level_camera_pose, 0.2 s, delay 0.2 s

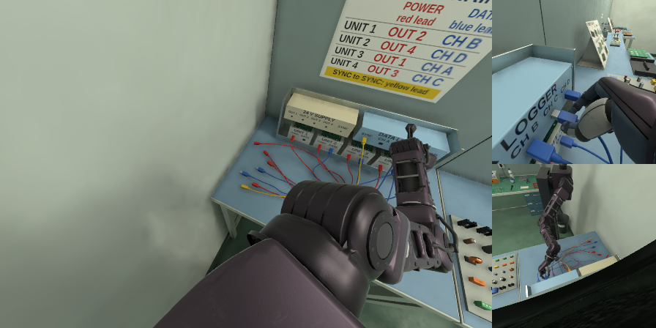R 601 495 372, 32 77 56, 90 -6 -43, 5, tips 13 27 104, 13 51 105, 6 38 54, -8 36 48, -18 35 44. Base. Head -45 55. Camera 1526, 0 82 57, 100 0 0
R650624343532577556590494457005t500500500i500500500m500500500r500500500l500500500 B500500500 E500500

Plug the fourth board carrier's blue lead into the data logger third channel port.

R650624344536567565589495455000t501510497i502490496m500500499r500500499l500500499
